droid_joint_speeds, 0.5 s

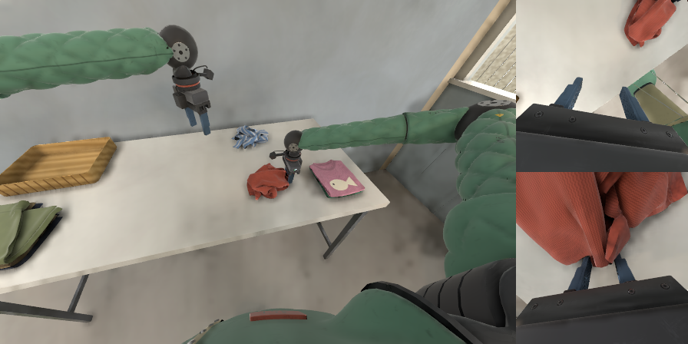R joints 90 56 -112 116 80 -71 -27, 664 -281 816, 0 0 -100, 100 -3 0, 40. L joints 105 38 -93 114 103 -90 22, 670 63 1132, 0 0 -100, -82 -57 0, 69. Torso joints 668. Base. Head -12 45. Camera 143 -19 1428, 68 -15 -71, -21 -98 0

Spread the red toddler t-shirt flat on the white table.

[0.00, 0.00, 0.00, 0.00, -0.01, 0.00, 0.00, 0.75, 0.00, 0.00, 0.00, 0.00, 0.00, 0.00, 0.00, 0.38, 0.000, 0.000, 0.000, 0.000, 0.00, 0.00]
